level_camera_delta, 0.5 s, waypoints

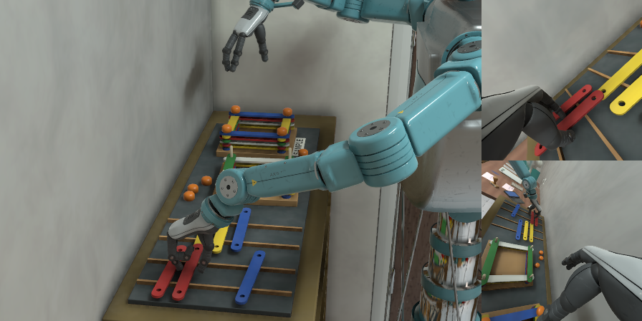R 15 552 1841, -1 100 0, -73 0 -68, 96, tips 15 -12 123, 21 106 124, 4 106 125. L -105 796 1274, 0 100 4, 98 0 -18, 15, tips 15 -26 124, 15 -69 125, 7 -43 74. Base. Camera 834, 0 41 91, 100 1 0

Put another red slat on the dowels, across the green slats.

R501499501500501500500 L502502500500500500499t500500500i500502500m500500500 B500500500
